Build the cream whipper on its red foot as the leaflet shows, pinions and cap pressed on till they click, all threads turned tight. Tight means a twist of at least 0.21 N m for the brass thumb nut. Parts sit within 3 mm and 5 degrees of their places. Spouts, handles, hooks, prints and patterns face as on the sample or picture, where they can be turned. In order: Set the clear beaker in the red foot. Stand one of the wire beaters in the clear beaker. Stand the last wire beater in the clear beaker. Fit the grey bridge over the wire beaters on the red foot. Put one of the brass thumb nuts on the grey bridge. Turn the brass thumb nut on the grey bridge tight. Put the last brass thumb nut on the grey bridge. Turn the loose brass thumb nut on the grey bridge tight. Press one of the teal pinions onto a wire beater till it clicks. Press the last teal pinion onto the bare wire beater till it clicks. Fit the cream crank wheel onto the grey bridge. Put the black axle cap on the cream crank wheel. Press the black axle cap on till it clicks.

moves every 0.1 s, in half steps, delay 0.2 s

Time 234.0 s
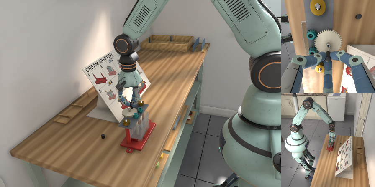C529 R484615437499600498438501579008t500487646i511507646m492504646e542491416

R500500500t500500501i499500500m501500500
Rt500498500i502501500m498501500
Rt500497500i502501500m498501500
Rt500498499
hold
R499496502t500496500i504502500m493504500
R499482502t500484501i514508500m483510500
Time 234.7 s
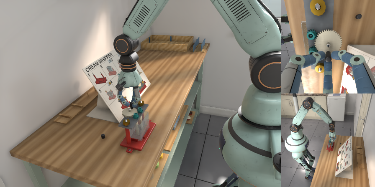C529 R484615437499600498438501579014t500484646i514508646m489506646e542491416

R498468499m483510500
R493466496t500489500
R483474494
R465500490i502501500
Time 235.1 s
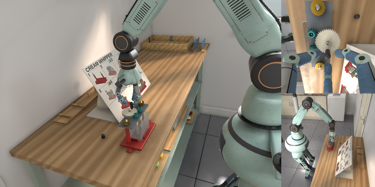C529 R484610437499600498438501579043t500470647i525515646m475514646e544489415

R447522485501502498500
R428536478
R415542474502502501500
R415554474502504501500
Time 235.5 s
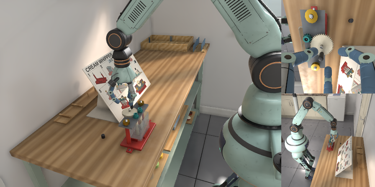C529 R475611434500600498439501579049t500467646i528516646m471516646e536494415

R423564476
R436574480500502500500
R450574484502502501500
R467558490
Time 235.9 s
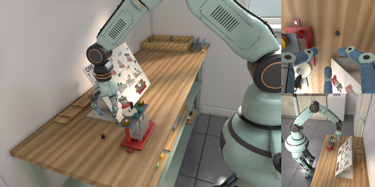C529 R458624429501600499441501580050t500467646i528516646m471516646e521509414

R480540495
R492522498
hold
hold
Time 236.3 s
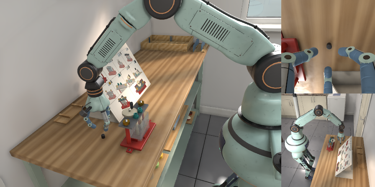C529 R451635427501600500441501581050t500467646i528516646m471516646e516517414

R500500500
R500502500t500504500i496498500m504498500
R498512499
R498524499t500504500i496498500
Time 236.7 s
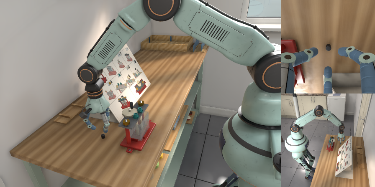C529 R451635427500600500441500581048t500468646i528516646m472516646e516517414

R498536499t500504500i496498500m504498500
R498542499t500504500i496498500m504498500
R499538497t500504500i496498500m504498500
R499528497t500504500i496498500m504498500
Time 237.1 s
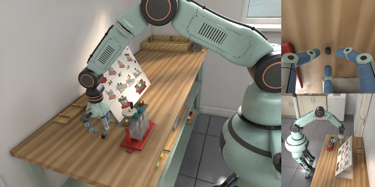C529 R451642427501600500441500581037t500474646i523513646m477514646e513521414

R500516500t500504500i497498500m504498500
Rt500504500i496497500m504498500
R500500500t500504500m504498500
Rt500504500i496498500m504498500
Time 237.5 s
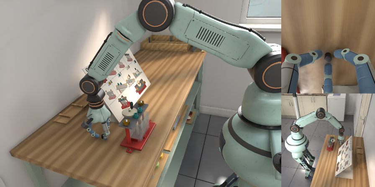C529 R450646426501600500441500581027t500479646i518511646m481511646e512524414

Rt500504500i496498500m504497500
Rt500504500i496498500m504497500
Rt500504500i496498500m504497500
Rt500504500i496497500m504498500
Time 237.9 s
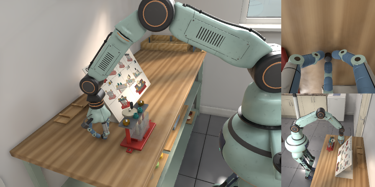C529 R450646426500600500441500581017t500484646i514508646m486508646e512524414

Rt500500501i498499500m501500500
Rt500505498i493496496m507496496
R500498500t500511494i486492491m515491491
R500482500t500516491i481489487m520488487
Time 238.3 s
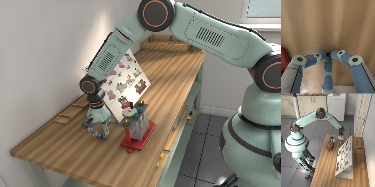C529 R450646426500600500441500581013t500486647i512507647m488507647e512524414

R502464501500498500500
R506452501500490500500t500514492
R511450501500480500500
R514452503500472500500
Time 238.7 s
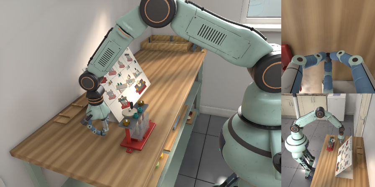C529 R451640426500600500439500579010t500487646i511506646m488507646e514519414

R519454503501466498500
R522456504501462498500
R527458504498462499500
R530458503498464499500
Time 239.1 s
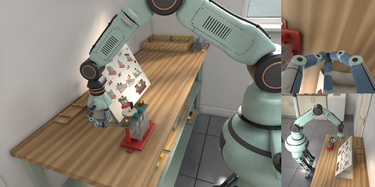C529 R455630427500600500421500562010t500487646i511506646m488507646e520511413

R531460504501464498500
R533462505501462498500
R533464505500462500500
R535464506500462500500
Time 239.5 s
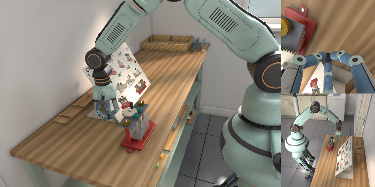C529 R462621428500600500407500537010t500487646i511506646m488507646e527503413

R538466505501464498500
R539468506501464498500
R539470506498464499500
R542474505498466499500
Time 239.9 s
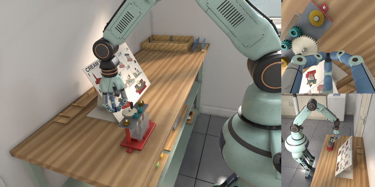C529 R470613429500600500401500510010t500487646i511506646m488507646e534495412

R542480505501470498500
R541486507501480498500
R535492506500488500500
R521496503i482491489
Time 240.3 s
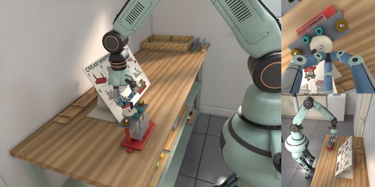C529 R479609430500600500401500489010t500487646i511506646m488507646e542490412

R506500501
R500500500
hold
R500500500
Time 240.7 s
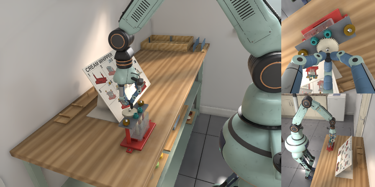C529 R482608431500600500401500486010t500487646i511507646m488507646e544488412

R500506500
R500510500
R500512500
R503510499
R503512499498500499500
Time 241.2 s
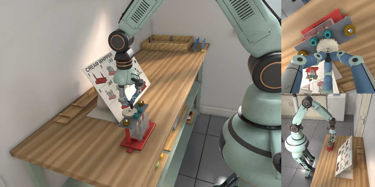C529 R482610431500600500401500486010t500487646i511507646m488507646e543489412

R502512501
R500512500
R500512500
R500512500
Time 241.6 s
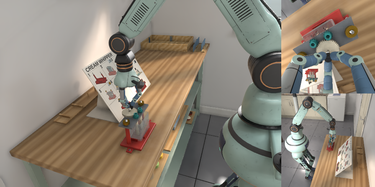C529 R482612431501600499401500486010t500487646i511507646m488507646e542490413

R502510501
R502510501
R500512500
R500512500
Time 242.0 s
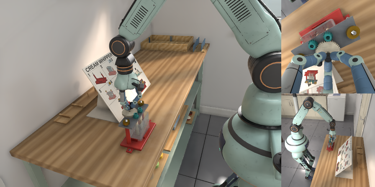C529 R482615431500600499401500486010t500487646i511507646m488507646e540491413

R501512498
R501508498
hold
hold
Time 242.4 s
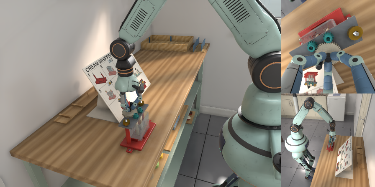C529 R482617431500600499401500487010t500487646i511507646m488507646e539492414

R500500500t500510495i488493493m514491491
R500498500t500503499i496498498m504497498
R500490500t500499500i501501500m499501500
R500484500t500497500i502501500m498501500
R500482500
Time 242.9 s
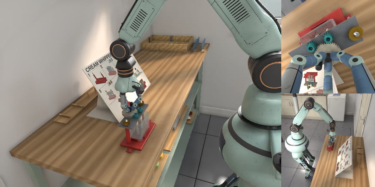C529 R482617431501600499401500487012t500487646i511507646m487507646e540492414

R497484501
R497490501
Ri501500500m499501500
Rt500499500i502501500
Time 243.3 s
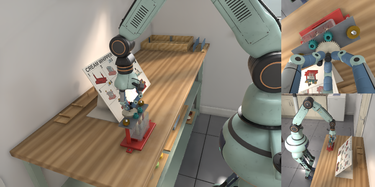C529 R482613431500600499401500486016t500484646i513508646m486508646e541490413

hold
Rt500503501i497498501m504498500
Ri497498501
Rt500504500
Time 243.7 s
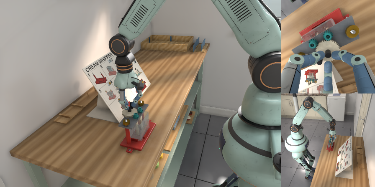C529 R482613431500600499401500486017t500484646i514509646m485508646e541490413

Rt500505500i495497500m504498500
R500502500t500505500m504498500
Rt500505500i495497500m504498500
R502502501t500505500i495497500m504497500
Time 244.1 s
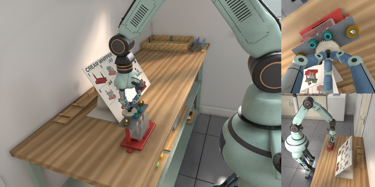C529 R482613431500600499401500487005t500490647i509506647m490506647e541490413

R502508501t500505500i495497500m504497500
R500514500t500503499i496497498m503498499
R500516500t500504498i494496496m506497497
R500520500t500508495i489494493m510494493
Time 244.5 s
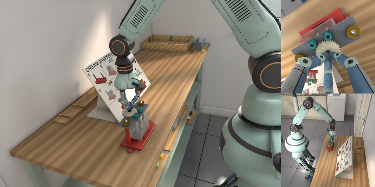C529 R482614431500600499401500486000t500493648i507504648m492504648e541491413

R500524500t500509495i488493493m511494493
R500528500i487492492m512493492
R500532500t500510495i486491491m514492492
R502536501t500511494i485491490m515492491
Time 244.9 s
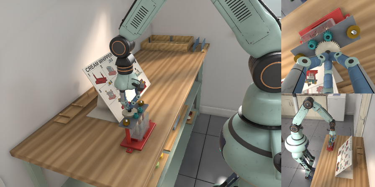C529 R482615431500600499401500486001t500493647i507505647m492505647e540491413

Rt500512494i484490490m516491491
Rt500513493i483490489m517490489
R500526500i481489489m518490489
R500514500t500514492i480488487m519489488
R500502500t500515492m520488487
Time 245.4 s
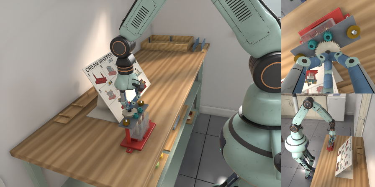C529 R482615431499600499401499487001t500493646i507505647m492505647e540491413

R500492500t500516491i479487485m521488486
R502492501t500517490i478487484m522488484
R502494501m520488485
Ri479487484m520488485
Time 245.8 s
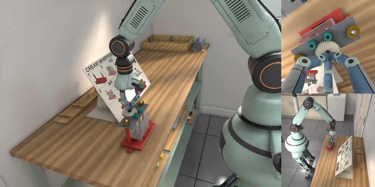C529 R482614431500600499401500487000t500495646i506504647m494504647e541490413

Rt500516490i478487483m521487484
hold
Rt500509493i485491488m514491489
Rt500496498i500499496m500499496
R500508500t500487501i510505500m490505500
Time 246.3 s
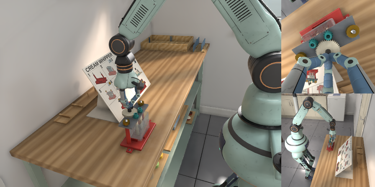C529 R482613431500600499401500487000t500494646i505504647m494504646e541490413

R500516500t500488502i511506501m490506501
R501518498t500491502
R501516498
R500510500
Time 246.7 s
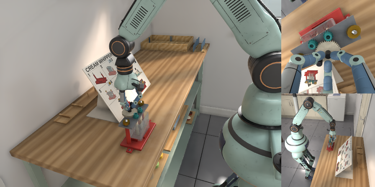C529 R482616431501600499401500487019t500482647i515508646m485508646e540491413

R500504500m499501500
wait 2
Rt500505500i495498500m504498500
hold
Rt500506500i495497500m504498500
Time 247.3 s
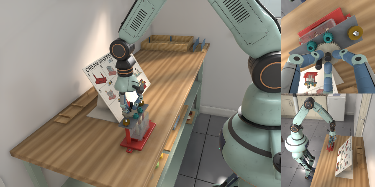C529 R482617431500600499401500487023t500481647i517509647m483510646e539492414

Rt500506500i495497500m504498500
Rt500500499i495497500m502499500
Rt500506497i493496496m507496496
Rt500512494i486492491m514492492
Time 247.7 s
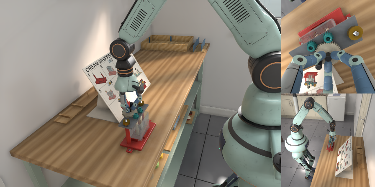C529 R482617431500600499401500487013t500486648i512507648m487508647e539492414

Rt500512494m514492492
hold
R500498500
R500496500m513492492
hold
Rt500512494i486492491m515491491
Rt500513493i484491489m516490489
Rt500515492i482489487m518489488
R500496500t500508497i491495495m510494495
R500494500t500499500i500500501m500500501
R500490500t500498500i502501500m498501500
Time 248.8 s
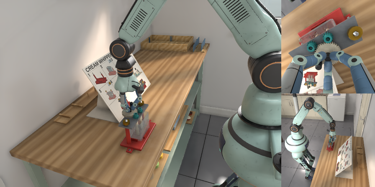C529 R482617431501600499401500487010t500487647i511506646m488507646e539492414

R500486500t500496499i503502499m497502499
R500482500i503502499m497502499
R500482500t500497500i504502500
R501484498
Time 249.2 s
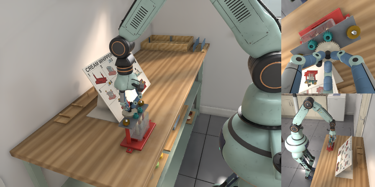C529 R482614431500600499401500487017t500483646i513508646m485508646e541490413

hold
hold
hold
hold
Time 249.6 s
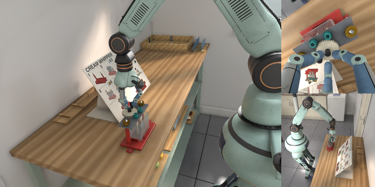C529 R482612430500600499401500487021t500482646i516509647m484509646e542490413

R503496499501500503500t500488500i511506500m490506500
R505488498504500511500t500476500i521512500m479512500
R510476498506500519500t500467500i529517500m471517500
R513462495508500524500t500467500i530517500m470517500
R521444493508500529500
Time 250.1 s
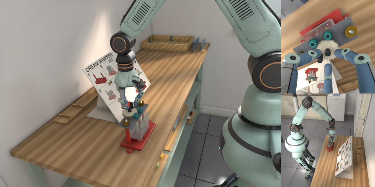C529 R482610430495600501401495487053t500465647i529517647m471517647e547486411

R527426491509500531500
R531412491507502526500
R532408489506502516500
R529416492501500503500
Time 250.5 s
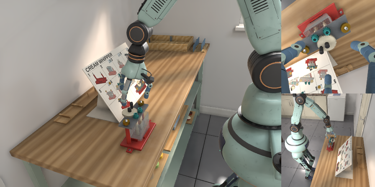C529 R487597429474596508404475486108t500438647i554531647m446531647e567477405

R523430494498500495500
R515450496497500492500
R508470497497500492500
R503484499
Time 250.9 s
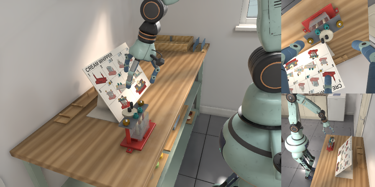C529 R493580427472596508405473486110t500437647i555531647m446531646e581473400

hold
hold
hold
hold
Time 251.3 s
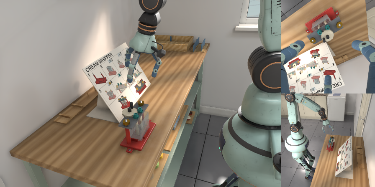C529 R494577427474596507404475486110t500437647i555531647m446531646e582473400

hold
hold
hold
hold
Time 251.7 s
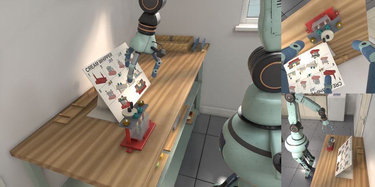C529 R493577427474596507404476486110t500437647i555531647m446531646e581473400

hold
hold
hold
hold
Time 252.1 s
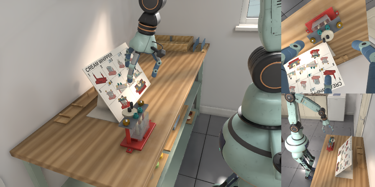C529 R493577427474596507404476486110t500437647i555531647m446531646e581473400

done
